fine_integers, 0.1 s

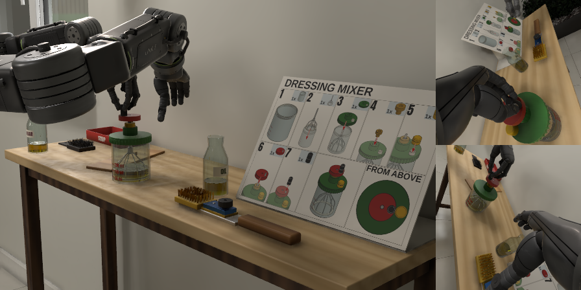R 446 -318 209, 7 7 -100, 70 71 10, 81, tips 13 -25 94, 17 104 95, 3 104 96, -11 105 93, -24 99 76. L 513 -57 188, 4 -3 -100, -50 87 -4, 7, tips 13 -29 104, 20 -48 105, 5 -51 105, -9 -36 47, -18 -35 43. Base. Camera -256 -1255 394, 65 73 -21, 74 -67 1
44587,-31813,20881,11804,28674,1362,8060,1307,-2479,9401,1743,10405,9511,323,10405,9584,-1061,10450,9310,-2415,9945,7648,51314,-5745,18806,-8055,30093,-607,722,1287,-2944,10375,2039,-4784,10510,500,-5069,10512,-875,-3626,4708,-1831,-3475,4267,0,0,0

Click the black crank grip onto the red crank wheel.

44593,-31807,20877,11805,28674,1362,8060,1303,-2478,9398,1774,10437,9490,326,10402,9581,-1059,10466,9302,-2444,10027,7546,51282,-5720,18536,-8055,30094,-609,0,1476,-4504,9790,1871,-4127,10271,480,-4155,10104,-904,-3570,4669,-1798,-3473,4264,-3,2,2
